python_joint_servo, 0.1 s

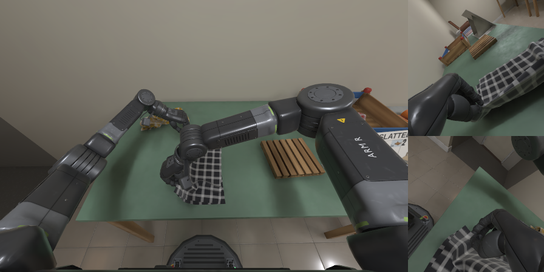R joints 90 10 -108 106 81 -49 10, 310 90 106, 0 -22 -98, 2 98 -22, 0, tips 17 46 121, 21 59 126, 4 56 125, -12 52 122, -28 53 109. L joints 59 23 -49 57 96 -76 -70, 559 97 105, 1 -19 -98, -3 98 -19, 0, tips 12 -40 124, 22 -48 125, 3 -49 126, -13 -47 122, -28 -49 110. Torso joints 391. Base. Head 0 48. Camera 72 1 622, 67 0 -74, 0 -100 0
right.servo_j([1.579, 0.172, -1.878, 1.853, 1.413, -0.851, 0.176])
right.gripper.move(0.000)
right.move_thumb(0.017, 0.046, 0.121)
right.move_index(0.021, 0.059, 0.126)
right.move_middle(0.004, 0.056, 0.125)
right.move_ring(-0.012, 0.052, 0.122)
right.move_little(-0.028, 0.053, 0.109)
left.servo_j([1.027, 0.399, -0.856, 1.001, 1.669, -1.321, -1.217])
left.gripper.move(0.000)
left.move_thumb(0.012, -0.040, 0.124)
left.move_index(0.022, -0.048, 0.125)
left.move_middle(0.003, -0.049, 0.126)
left.move_ring(-0.013, -0.047, 0.122)
left.move_little(-0.028, -0.049, 0.110)
torso.move(0.391)
base.move(0.000, 0.000, 0.000)
head.move(0.000, 0.837)

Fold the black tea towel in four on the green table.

right.servo_j([1.556, 0.118, -1.888, 1.803, 1.391, -0.854, 0.190])
right.move_thumb(0.016, 0.053, 0.119)
right.move_index(0.020, 0.049, 0.122)
right.move_middle(0.004, 0.052, 0.123)
left.servo_j([1.006, 0.408, -0.838, 0.964, 1.688, -1.326, -1.280])
left.move_thumb(0.017, -0.059, 0.117)
left.move_index(0.020, -0.038, 0.120)
left.move_middle(0.004, -0.042, 0.123)
left.move_ring(-0.013, -0.048, 0.122)
left.move_little(-0.028, -0.050, 0.110)
head.move(0.003, 0.835)
